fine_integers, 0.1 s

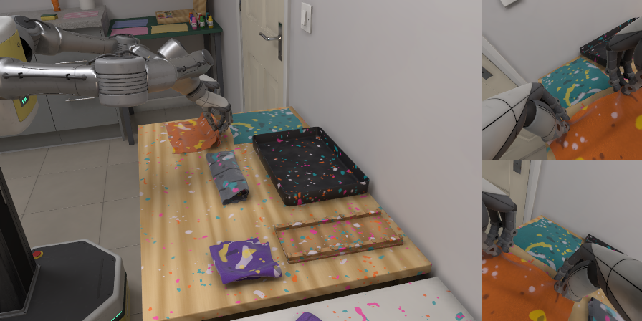R 681 -55 854, -4 16 -99, 100 2 -3, 0, tips 18 46 133, 24 60 136, 6 61 135, -11 55 131. L 678 94 854, -3 -16 -99, -100 -1 3, 0, tips 18 -44 134, 25 -58 135, 7 -58 135, -11 -53 132. Base. Camera 528 -1284 1427, 16 86 -49, 98 -20 -4
68055,-5516,85400,-21076,-21387,-1317,0,1784,4583,13328,2447,6023,13552,603,6094,13458,-1146,5541,13136,67788,9354,85408,21393,-21115,1327,0,1756,-4431,13358,2464,-5832,13547,681,-5779,13522,-1090,-5297,13152,0,0,0

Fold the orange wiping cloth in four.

69479,-5554,84362,-21330,-21738,-1917,0,1790,5428,13040,2336,5442,13316,600,5860,13353,-1148,5581,13138,69187,9354,84398,21597,-21418,1989,0,1856,-5318,13038,2352,-5208,13323,646,-5571,13393,-1091,-5292,13153,1,7,1
